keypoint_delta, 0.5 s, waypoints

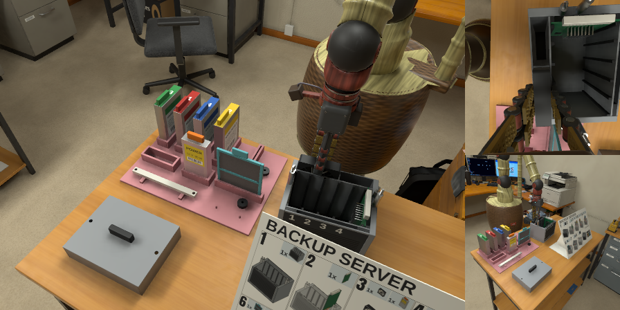R 205 565 522, 0 100 -1, -32 -1 -95, 24. Camera 737, 1 72 69, 100 -2 0

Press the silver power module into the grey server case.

R499503500506499512499500491
